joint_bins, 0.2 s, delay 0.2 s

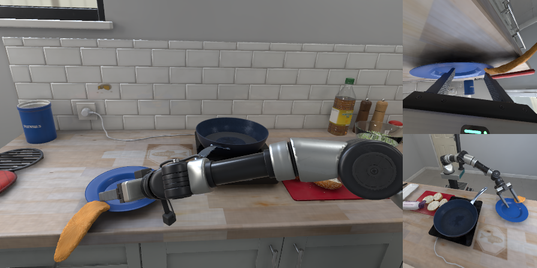R joints -57 68 22 45 -82 26 86, 468 790 36, 58 63 -52, -63 75 21, 89. Torso joints 143. Camera -166 616 487, 92 -8 -39, -8 -100 2

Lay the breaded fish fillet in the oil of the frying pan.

123 116 120 149 109 123 183 121 128
